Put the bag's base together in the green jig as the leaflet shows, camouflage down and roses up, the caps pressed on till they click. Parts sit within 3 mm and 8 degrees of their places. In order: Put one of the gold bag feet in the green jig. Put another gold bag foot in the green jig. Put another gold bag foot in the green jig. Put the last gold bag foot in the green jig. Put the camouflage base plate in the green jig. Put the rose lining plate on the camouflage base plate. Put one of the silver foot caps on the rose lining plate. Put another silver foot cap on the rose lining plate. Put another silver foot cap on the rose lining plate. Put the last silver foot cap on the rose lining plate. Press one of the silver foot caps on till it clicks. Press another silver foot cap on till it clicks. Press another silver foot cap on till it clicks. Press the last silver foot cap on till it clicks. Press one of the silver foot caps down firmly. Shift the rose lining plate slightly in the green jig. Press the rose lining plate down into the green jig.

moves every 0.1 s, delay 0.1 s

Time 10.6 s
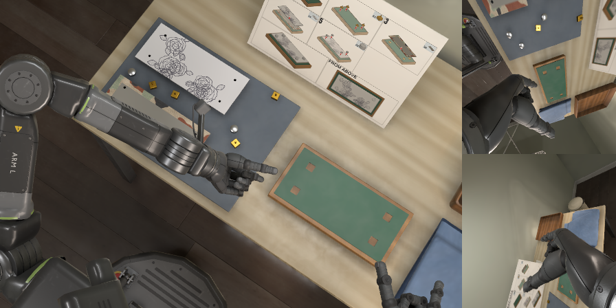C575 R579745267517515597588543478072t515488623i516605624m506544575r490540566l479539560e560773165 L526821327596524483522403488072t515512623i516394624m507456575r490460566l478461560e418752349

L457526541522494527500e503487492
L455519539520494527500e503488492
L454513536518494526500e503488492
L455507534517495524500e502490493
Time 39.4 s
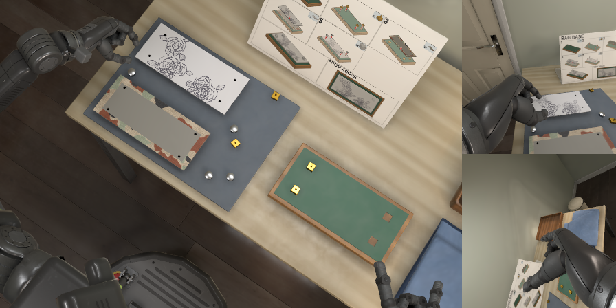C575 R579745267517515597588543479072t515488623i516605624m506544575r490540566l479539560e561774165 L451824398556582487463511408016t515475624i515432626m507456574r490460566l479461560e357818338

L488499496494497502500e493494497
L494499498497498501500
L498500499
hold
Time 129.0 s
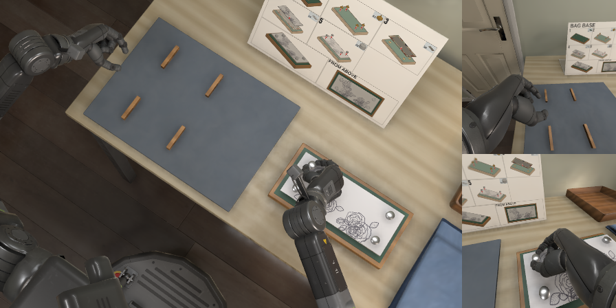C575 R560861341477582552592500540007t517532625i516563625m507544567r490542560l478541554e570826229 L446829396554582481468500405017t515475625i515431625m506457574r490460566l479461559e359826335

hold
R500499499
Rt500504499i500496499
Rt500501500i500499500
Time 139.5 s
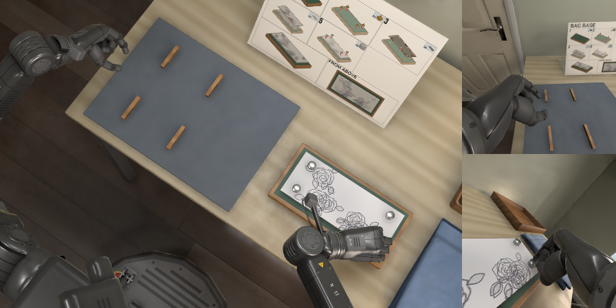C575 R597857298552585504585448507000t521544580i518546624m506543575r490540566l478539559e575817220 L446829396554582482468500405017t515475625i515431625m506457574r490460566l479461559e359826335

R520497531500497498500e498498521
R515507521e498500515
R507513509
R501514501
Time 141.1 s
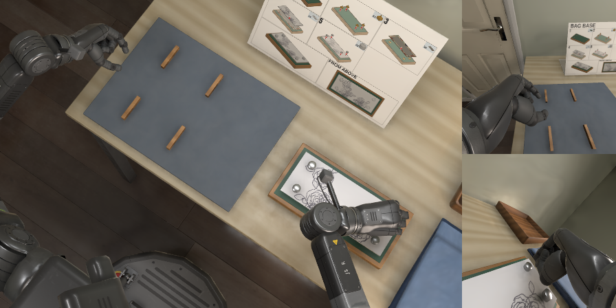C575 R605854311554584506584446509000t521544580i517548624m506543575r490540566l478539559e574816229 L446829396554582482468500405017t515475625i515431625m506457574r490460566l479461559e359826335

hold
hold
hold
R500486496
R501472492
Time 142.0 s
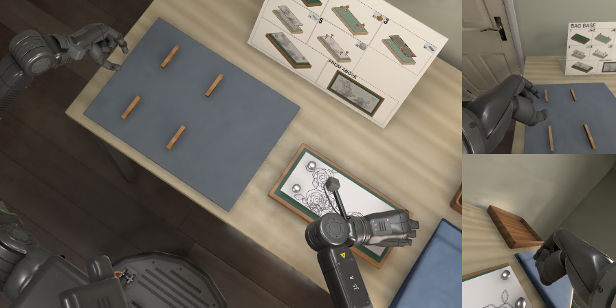C575 R607840301554584506584446509000t521544580i517548624m506543575r490540566l478539559e577810221 L446829396554582482468500405017t515475625i515431625m506457574r490460566l479461559e359826335

R509485448500500500500e500481449
R508486449e496481448
R508486449e492480446
R508486451
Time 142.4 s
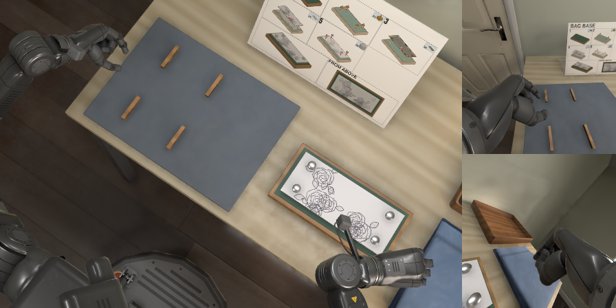C575 R610833280554584506584446509000t521544580i517548624m506543575r490540566l478539559e577802199 L446829396554582482468500405017t515475625i515431625m506457574r490460566l479461559e359826335

R507489459
R505492471
R502496485
hold
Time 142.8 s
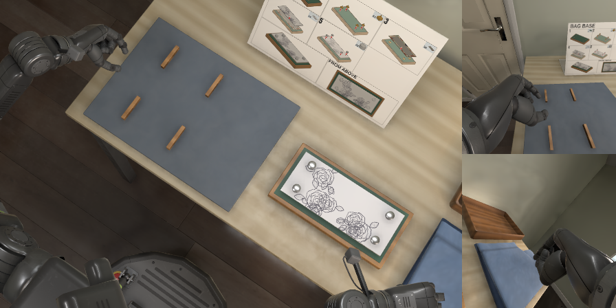C575 R613829264554584506584446509000t521544580i517548624m506543575r490540566l478539559e572795181 L446828395554582482468500405017t515475625i515431625m506457574r490460566l479461559e359826335

hold
R501499500
R500499502
R493502510500498500500
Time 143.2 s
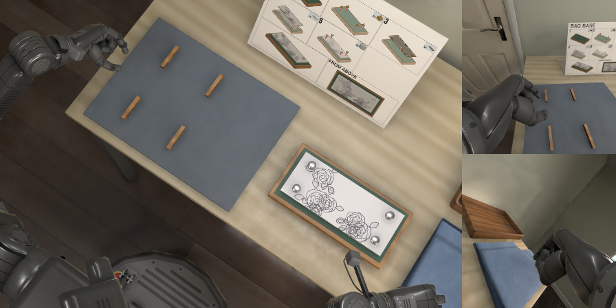C575 R613829264553584506584446509000t521544580i517548624m506543575r490540566l478539559e572794180 L446829396554582482468500405017t515475625i515431625m506457574r490460566l479461559e359826335

R485506521500497500500
R478509531500496500500
R474510538500494500500
R472511541500494500500e510516540
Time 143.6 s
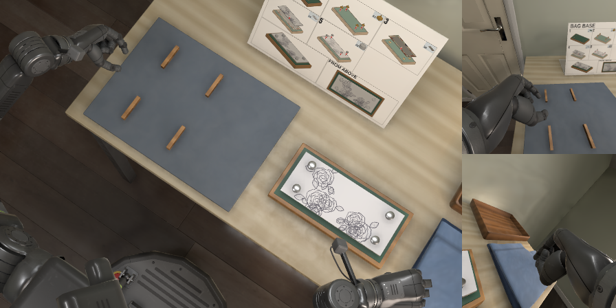C575 R606832274553584509583446513000t521544580i517548624m506543575r490540566l478539559e574798187 L446829395554582482468500405017t515475625i515431625m506457574r490460566l479461559e359826335

R471512541500494500500
R472511541500494500500
R471511540500494500500
R471512540500494500500
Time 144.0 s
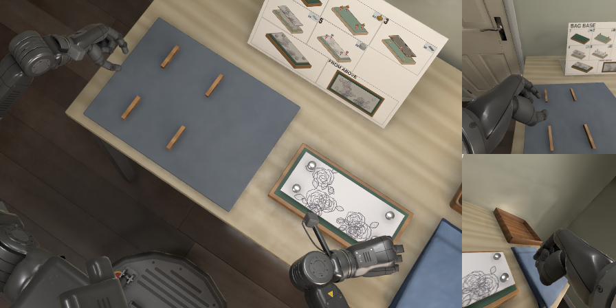C575 R594837292552584513582446521000t521544580i517548624m506543575r490540566l478539559e577805204 L446829396554582482468500405017t515475625i515431625m506457574r490460566l479461559e359826335

R471512540500494500500e497514542
R472511540500494500500e494512542
R472510541501494500500e492512541
R472512539501494501500e489513540
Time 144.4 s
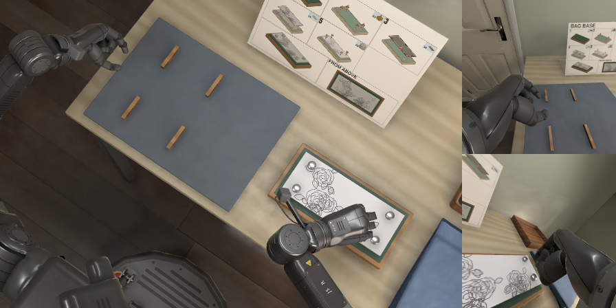C575 R582842310551584517579446528000t521544580i517548624m506543575r490540566l478539559e576812223 L446829396554582482468500405017t515475625i515431625m506457574r490460566l479461559e359826335

R472511539500494500500e488512539
R471511540500494500500e485511539
R471511540501494500500e484510537
R472511538501493500500e483508534
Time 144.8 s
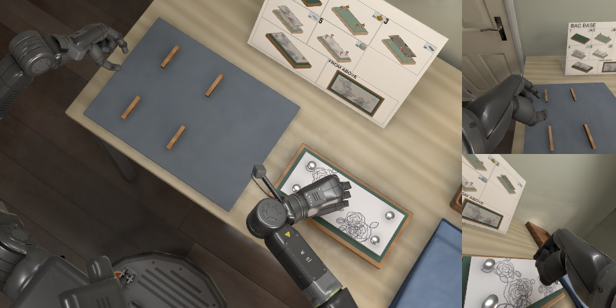C575 R569847327549584522577446535000t521544580i517548624m506543575r490540566l478539559e571817240 L446829396554582482468500405017t515475625i515431625m506457574r490460566l479461559e359826335

R474512535500494500500e483508530
R483513525500496500500
R490516514
R497511504501499501500
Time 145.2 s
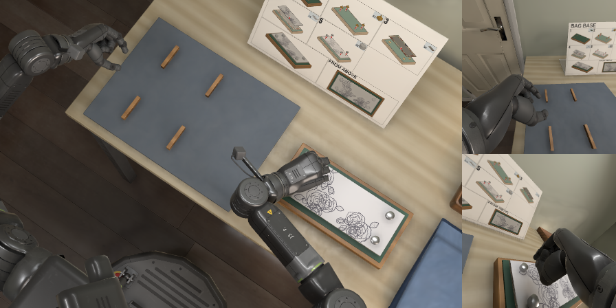C575 R560853341548584525574446540000t521544580i517548624m506543575r490540566l478539559e564821252 L445829396554582482468500405017t515475625i515431625m506457574r490460566l479461559e359826335

R499503499501499501500
hold
hold
hold
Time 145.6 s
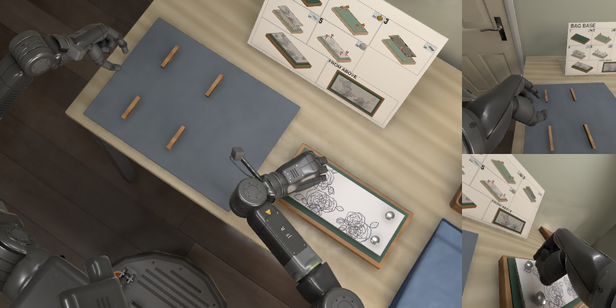C575 R560855341547585526574447540000t521544580i517548624m506543575r490540566l478539559e563822253 L446829396554582482468500405017t515475625i515431625m506457574r490460566l479461559e359826335

hold
hold
R501499499
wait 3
R501504499
R501510498
R500512498
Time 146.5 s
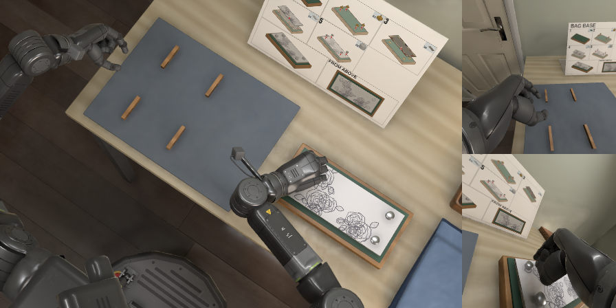C575 R560856341547585526574447540000t521544580i517548624m506543575r490540566l478539559e563823253 L446829396554582482468500405017t515475625i515431625m506457574r490460566l479461559e359826335

R500510499
R500508499
R500509499i500498500
R501512499i500498500
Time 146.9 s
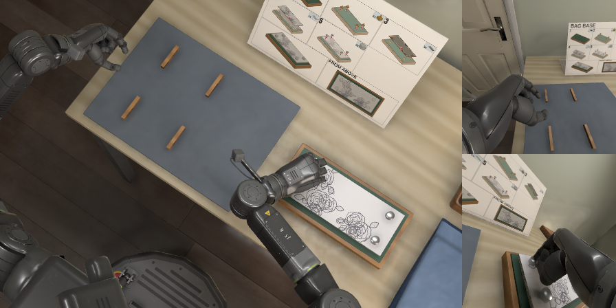C575 R560860341547584526574446540000t521544580i517549625m506543575r490540566l478539559e562825252 L445829396554582482468500405017t515475625i515431625m506457574r490460566l479461559e359826335

R501514499i500498499
R502515499
Ri500498499e499501501
Ri501494498
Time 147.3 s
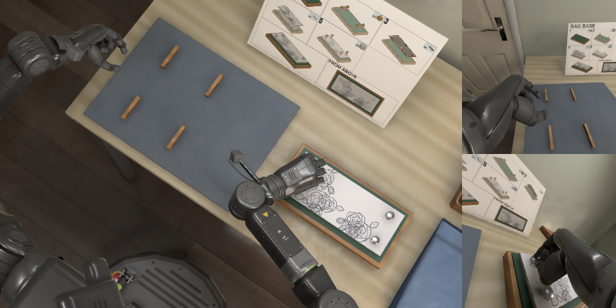C575 R559860341548583528574445539000t521544580i516552626m506543575r490540566l478539559e561826252 L445828395555582482468500405017t515475625i515431625m506457574r490460566l479461559e359826335

Ri501493498
Ri501492498
hold
Ri502491497
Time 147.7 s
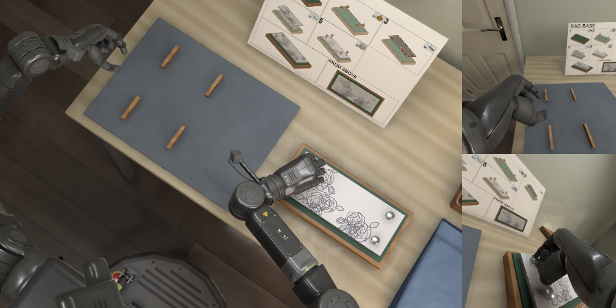C575 R559860341548583528574445539000t521544580i516552626m506543575r490540566l478539559e561825253 L445828395555582482468500405017t515475625i515431625m506457574r490460566l479461559e359826335

hold
R502514498i501492497
R500514498
hold
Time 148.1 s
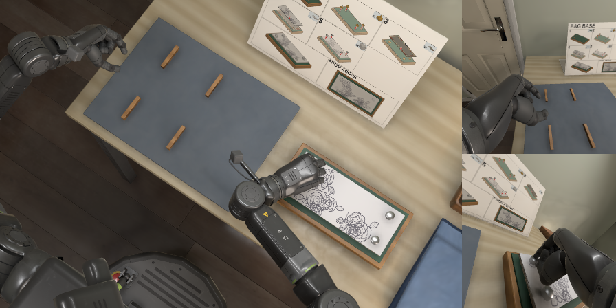C575 R559860341548583528574445539000t521544580i517551625m506543575r490540566l478539559e561825253 L445828395554582482468500405017t515475625i515431625m506457574r490460566l479461559e359826335

Ri502489496
R501514498i502487496
hold
Ri502490496
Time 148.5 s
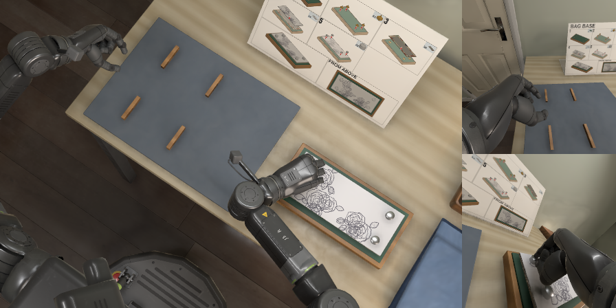C575 R559860341548583528574445539000t521544580i517551626m506543575r490540566l478539559e561825253 L445828395555582482468500405017t515475625i515431625m506457574r490460566l479461559e359826335

Ri502490496
hold
R501515498
R501516499
R501517499
Ri501491497
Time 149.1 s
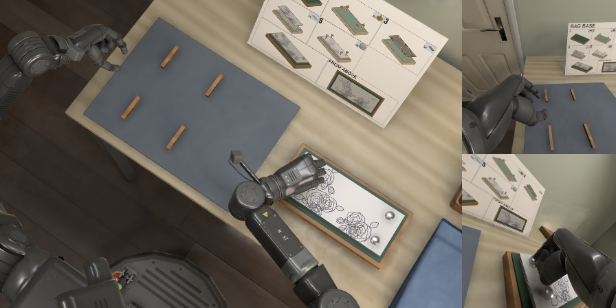C575 R559860341548583528574445539000t521544580i517549625m506543575r490540566l478539559e561825253 L445828395555582482468500405017t515475625i515431625m506457574r490460566l479461559e359826335

hold
hold
Ri502488496
R501514498
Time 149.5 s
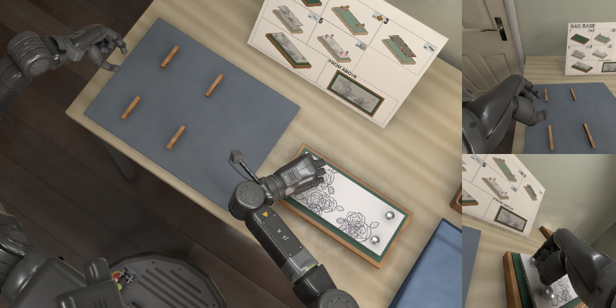C575 R559860341548583528574444539000t521544580i517550625m506543575r490540566l478539559e561825253 L445828395555582482468500405017t515475625i515431625m506457574r490460566l479461559e359826335

R502505498i502487495
R502496499497500501500i502489496
R502488499i502490496
R501484499i502491496
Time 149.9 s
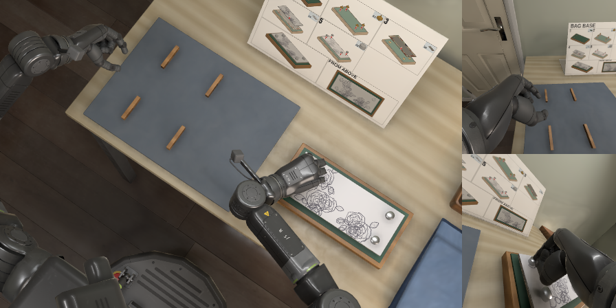C575 R560859341547584526574446540000t521544580i518545623m506543575r490540566l478539559e562824253 L446829396554582482468500405017t515475625i515431625m506457574r490460566l479461559e359826335

R501487499t500501500i500498499
R500495498i499504502
hold
Ri499504502
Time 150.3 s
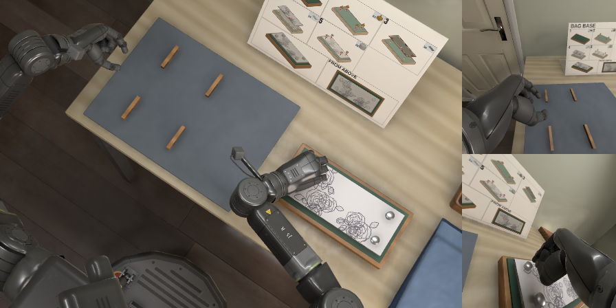C575 R560855341547584526574446540000t521544580i519541622m506543575r490540566l478539559e563823253 L445829396554582482468500405017t515475625i515431625m506457574r490460566l479461559e359826335

R501499499501500502500i499504501
R502496497503499508500i499503501e506496493
R503492496505498514500i500502501e510495486
R504490495507498517500e511496481
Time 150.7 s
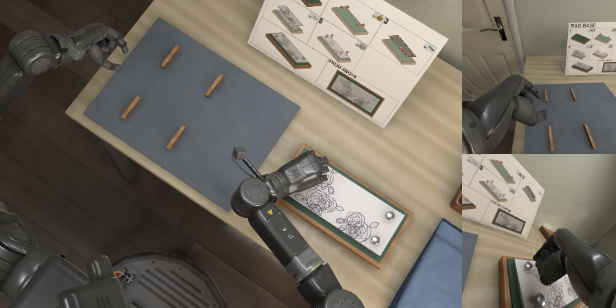C575 R560855341543586527576449540000t521544580i518546624m506543575r490540566l478539559e564822251 L446829396554582482468500405017t515475625i515431625m506457574r490460566l479461559e359826335

R504492495507498518500
R504495495506498518500i500501500
R505496494506497517500
R505497494507498517500
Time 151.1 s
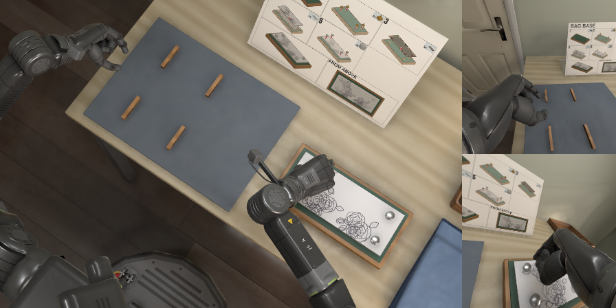C575 R561852340519591536586467538000t521544580i518547624m506543575r490540566l478539559e568821243 L446829396554582482468500405017t515475625i515431625m506457574r490460566l479461559e359826335

R506498493507498517500i500499500
R506500492506498517500e508498475
R506501491506497517500i500499500e507497474
R506502492506497517500i500501500e506499475
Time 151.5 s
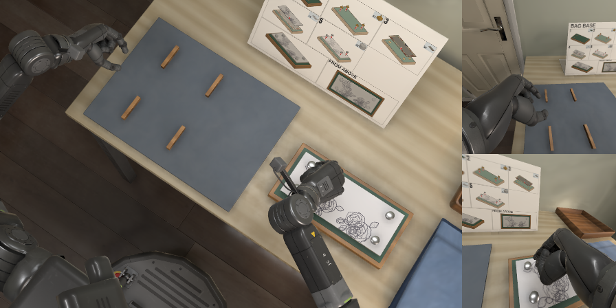C575 R562851338496589545591485539000t521544580i518547624m506543575r490540566l478539559e571821233 L446829396554582482468500405017t515475625i515431625m506457574r490460566l479461559e359826335

R505502493506498514500e504500479
R503501495504499508500
hold
Ri499502501
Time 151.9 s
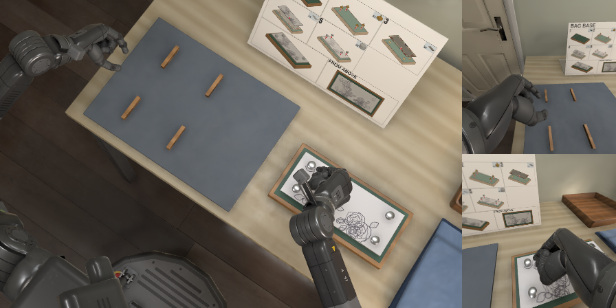C575 R563852336477583551591500541000t521544580i518546624m506543575r490540566l478539559e573821225 L446829396554582482468500405017t515475625i515431625m506457574r490460566l479461559e359826335

hold
hold
hold
Rt500500504i499505502
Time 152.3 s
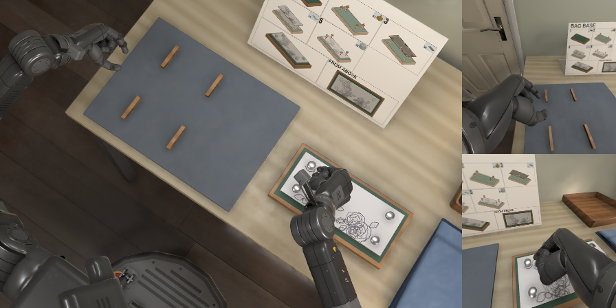C575 R563852336477583551591500541000t521544580i517548625m506543575r490540566l478539559e573821225 L446829396554582482468500405017t515475625i515431625m506457574r490460566l479461559e359826335

Rt499496522i498521504
Rt497476540i498539503
Rt495452538i499548499l501500500
Rt496449521i500538496
Rt497466505i500525495
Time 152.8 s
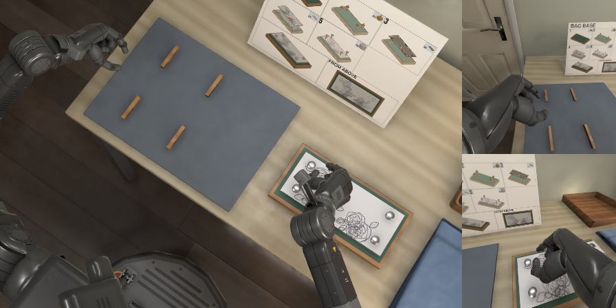C575 R563852336477583551591500541023t518524619i515580629m506543575r490540566l478539559e573821225 L446829396554582482468500405017t515475625i515431625m506457574r490460566l479461559e359826335

Rt499485498
Rt500495499
Rt500503501i500499501
R500502499t500509501i500491501
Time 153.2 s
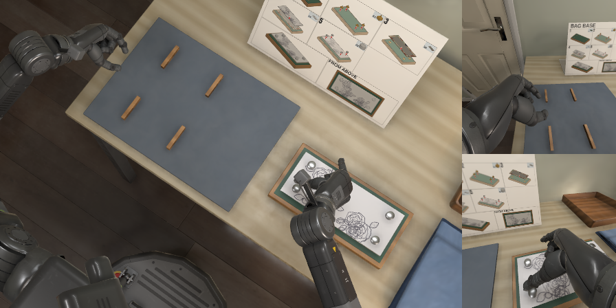C575 R563852336477583551591500541070t515489623i515604624m506543575r490540566l478539559e573821225 L446829396554582482468500405017t515475625i515431625m506457574r490460566l479461559e359826335

R500505499t500513501i500489501
R500507499t500511500i500487500
R500507499t500509500i500488500
R500505499499501500500t500511500i500488500
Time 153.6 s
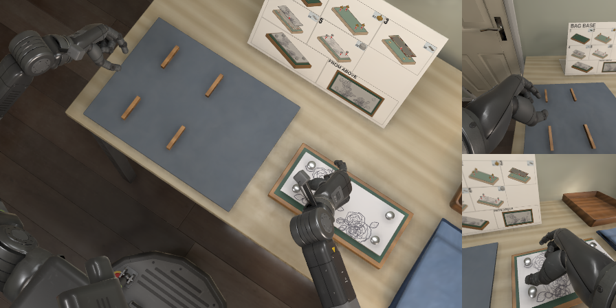C575 R563854336477583551591500541051t515501625i515592625m506543575r490540566l478539559e572822224 L446829396554582482468500405017t515475625i515431625m506457574r490460566l479461559e359826335

Rt500512500i500487500
R500499499500500500500t500510500i500488500
Rt500509500i500488500
Rt500509500i500495500
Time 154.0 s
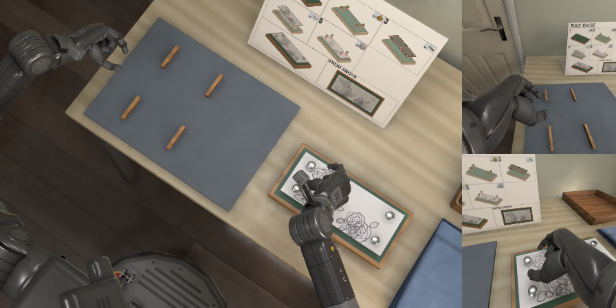C575 R563856336478583551592500540031t515514625i515576625m506543575r490540566l478539559e572822225 L446829396554582482468500405017t515475625i515431625m506457574r490460566l479461559e359826335

Rt500509500i500496500
Rt500502499i500495499m500500499
R499501502t500501500i500498500
R496506507t500501500
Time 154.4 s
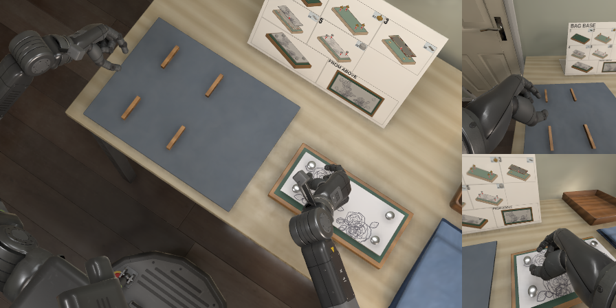C575 R563856336477583551591500540018t515523625i515569625m506543574r490540566l478539559e572822225 L446829396554582482468500405017t515475625i515431625m506457574r490460566l479461559e359826335

R494510511t500507499i500496499m500500499r500500499l501501499
R493511511t500501500i499500500m500500501r500501500l501500500
R495510508t500504499i500496499m500501500r500500499
R497508504t500500501i500501501m500501501r500500501
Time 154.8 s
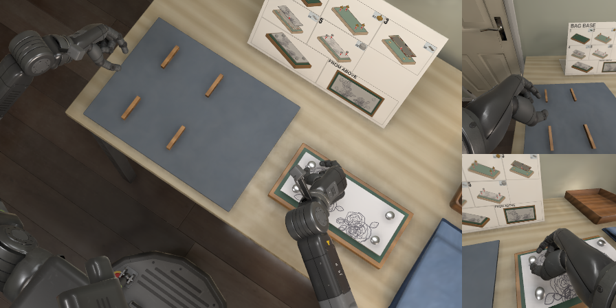C575 R561859340477583551591500541013t515526624i515566625m506543573r490540565l479539559e570825229 L446829396554582482468500405017t515475625i515431625m506457574r490460566l479461559e359826335

R499505501t500504500i500497500
R499502500i500497500m500500501
Rt500505500i500495500
Rt499505500i500496500
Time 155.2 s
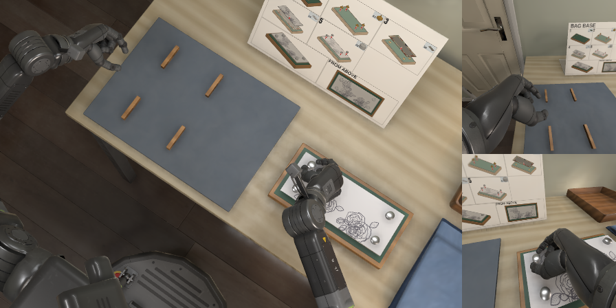C575 R560862341477583551591500541011t516528624i515565625m506544574r490540566l479539560e569827230 L446829396554582482468500405017t515475625i515431625m506457574r490460566l479461559e359826335

Ri500496500
Rt499501500i500499500
Rt500505499i501495499m500500499r500500499
Rt500509497i502491497m500500497r500500497l500501498
Rt500512496i502488496l501500497
Rt500510497i501491497m500500497r500500497l501500497
Rt499508498i500493498m500500497r500500497l501500497
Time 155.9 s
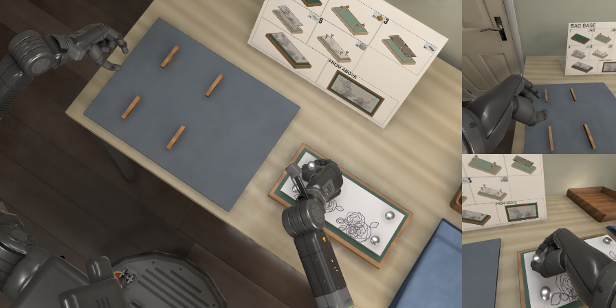C575 R560862341477583551591500540006t516532624i516561625m506544572r490540564l479539557e569827230 L446829396554582482468500405017t515475625i515431625m506457574r490460566l479461559e359826335

Rt499510497i501491497m500500497r500500497
R501498499t499506498i501495498m500500497r500500497l500500498
R501497499t499504499i500496499m500500497r500500497l500501498
Rm500500497r500501498
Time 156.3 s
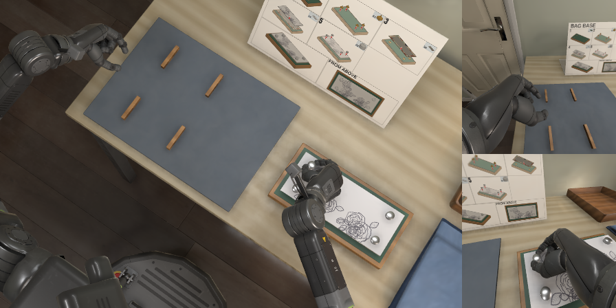C575 R560862341477583551591500540006t516531624i515562625m507544568r490540560l479539555e569827230 L446829396554582482468500405017t515475625i515431625m506457574r490460566l479461559e359826335

hold
Rr500502500
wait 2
R500497498
R500496498
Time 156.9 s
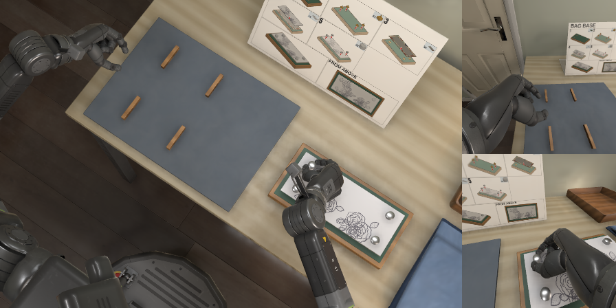C575 R560862341477583551591500540007t515531624i515562625m507544566r490542559l479540553e569826230 L446829396554582482468500405017t515475625i515431625m506457574r490460566l479461559e359826335

hold
Rt502506498i501494498m500500501
Rt502508498i501493498m500501500r499500499l500501500
R500498499t502509498i501492498m500501499r499501498l500501499
Rt501510497i501491497m500501498
R500498499501495500500t501511497i502490497m500500497r500501498l500501498
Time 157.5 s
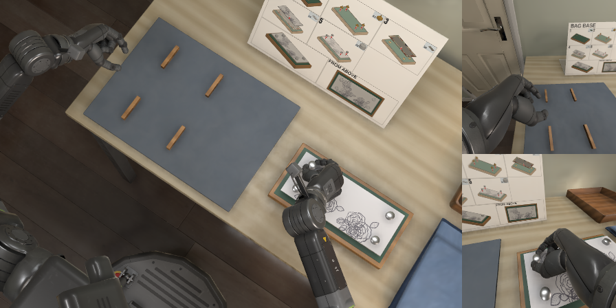C575 R560861341477583551591500540007t516531624i515562625m507545565r490542558l478541553e569826230 L446829396554582482468500405017t515475625i515431625m506457574r490460566l479461559e359826335

R500498499501490500500
R501499499500487500500
R501499500500486500500r500500499
R500498499500490500500
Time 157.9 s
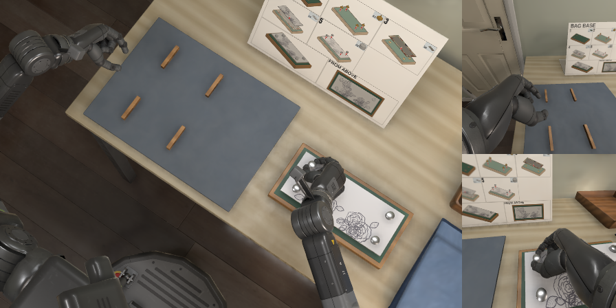C575 R560861341470583547585500553006t516532624i516562625m507545563r490543557l478542551e571825228 L446829396554582482468500405017t515475625i515431625m506457574r490460566l479461559e359826335

R500498499t501509498i501491498
R500499499500499500500t501505499i500495499
Rt501503499i500496499m500500501r500500501l501499501
Rm500500502r500499502l501499502
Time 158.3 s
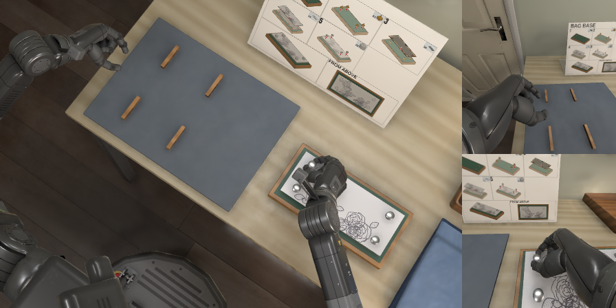C575 R560861341467583545581500559007t516532624i515562626m507545563r490543556l478542551e571823227 L446829396554582482468500405017t515475625i515431625m506457574r490460566l479461559e359826335

R500500499m500500503e501497500
R500501499t500504499r500499502
R500503499
R500504498
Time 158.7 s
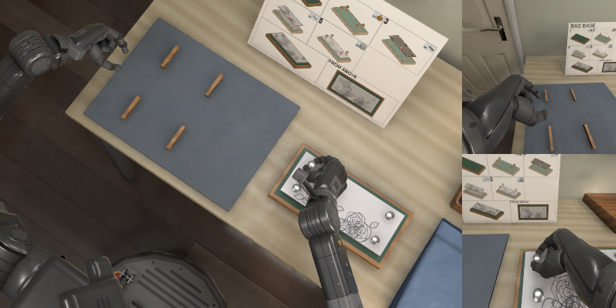C575 R560861341467583546581500559007t516531624i515562625m507545566r490542559l479541553e572822227 L446829396554582482468500405017t515475625i515431625m506457574r490460566l479461559e359826335

Rt500506499i501495499l500500501
Rt500507498i501493498r500501499
Rt500508498i501492498m500500499l500500499
Rt500509497i501491497m500500498r500501498
Rt500511497i501489496r500501498l500501498
R499502499499503500500m500500498
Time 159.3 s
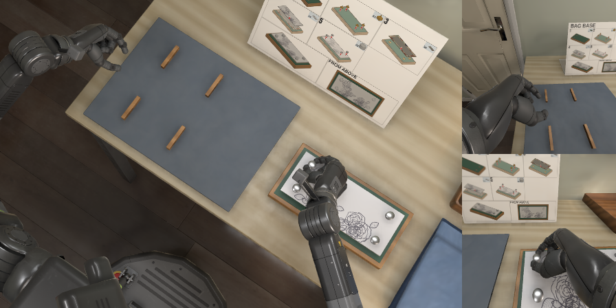C575 R560861341467583546581499559007t517532624i516562625m507545565r490542558l478541553e572822227 L446829396554582482468500405017t515475625i515431625m506457574r490460566l479461559e359826335

R499501498499507500500
R499500498500510501500r500500499
R500500498500511501500
R499500498500510500500
